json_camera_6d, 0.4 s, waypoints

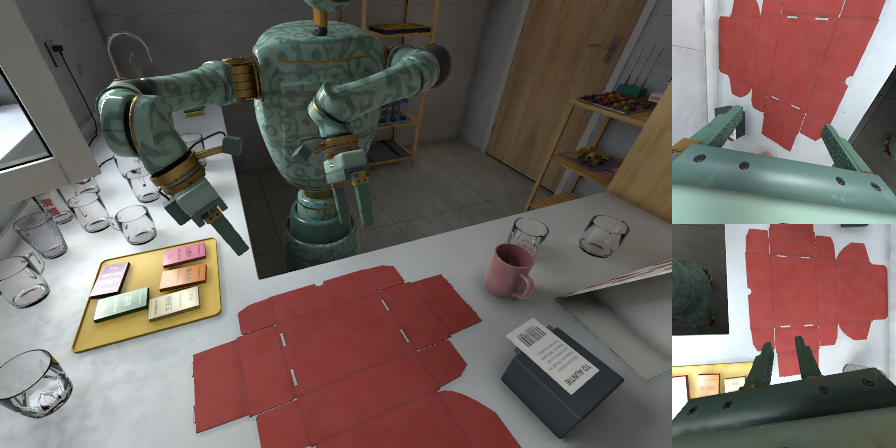R -162 29 517, 42 74 53, 49 30 -82, 30. L 36 -12 613, 20 97 12, -30 -5 95, 110. Base. Camera 1369, -1 -79 -61
{"right": {"position": [-0.162, 0.029, 0.517], "rotation": [0.762, -0.604, 0.236, 0.491, 0.301, -0.817], "gripper": 0.030}, "left": {"position": [0.036, -0.012, 0.613], "rotation": [-0.931, 0.227, -0.285, -0.304, -0.051, 0.951], "gripper": 0.110}, "base": [0.000, 0.000, 0.000]}

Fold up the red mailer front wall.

{"right": {"position": [-0.162, 0.108, 0.578], "rotation": [0.761, -0.605, 0.235, 0.492, 0.300, -0.817], "gripper": 0.030}, "left": {"position": [0.037, 0.068, 0.675], "rotation": [-0.931, 0.228, -0.285, -0.304, -0.052, 0.951], "gripper": 0.110}, "base": [0.000, 0.000, 0.000]}
